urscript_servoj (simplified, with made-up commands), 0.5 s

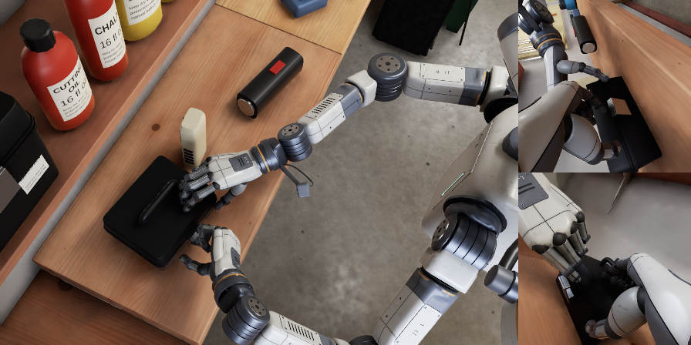R joints 79 -10 -88 64 -156 22 -118, 508 304 74, 31 55 -77, 50 60 63, 68, tips 15 6 124, 21 88 126, 4 88 125, -12 89 122, -27 90 109. L joints 5 55 26 95 99 -72 -114, 478 385 74, 84 6 -53, -7 100 0, 30, tips 15 -16 124, 15 -78 126, 7 -44 74, -10 -40 66, -21 -39 59. Torso joints 601. Camera 276 623 981, 17 -43 -89, -86 -50 8
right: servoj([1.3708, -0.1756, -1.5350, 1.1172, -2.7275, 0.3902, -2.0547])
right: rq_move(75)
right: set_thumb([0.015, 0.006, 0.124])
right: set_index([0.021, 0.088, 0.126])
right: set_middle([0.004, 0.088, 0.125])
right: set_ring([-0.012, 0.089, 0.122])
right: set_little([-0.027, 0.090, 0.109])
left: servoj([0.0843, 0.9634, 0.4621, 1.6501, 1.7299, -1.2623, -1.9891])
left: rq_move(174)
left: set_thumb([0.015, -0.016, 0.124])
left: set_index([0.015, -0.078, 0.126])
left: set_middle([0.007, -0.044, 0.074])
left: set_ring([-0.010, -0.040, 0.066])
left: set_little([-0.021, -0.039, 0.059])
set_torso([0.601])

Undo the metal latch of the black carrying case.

right: servoj([1.3817, -0.1758, -1.5548, 1.1183, -2.6869, 0.4067, -2.0571])
right: rq_move(115)
right: set_thumb([0.015, 0.007, 0.125])
right: set_index([0.021, 0.089, 0.126])
right: set_middle([0.004, 0.066, 0.121])
right: set_little([-0.027, 0.091, 0.109])
left: servoj([0.0168, 0.9085, 0.5059, 1.6316, 1.7244, -1.2656, -2.0720])
left: rq_move(173)
left: set_thumb([0.015, -0.015, 0.125])
left: set_index([0.015, -0.079, 0.126])
